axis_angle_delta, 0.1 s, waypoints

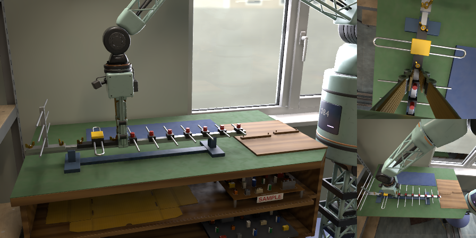R 953 -2 873, -2 0 -100, 2 -100 0, 19. Base. Camera 1039 1134 1293, -23 -93 -29, -97 24 0

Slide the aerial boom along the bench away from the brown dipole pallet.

position: 0.4 -0.1 0.0; rotation: -0.03 -0.96 -0.27 0.9; gripper: 3.5
base: 0.0 0.0 0.0
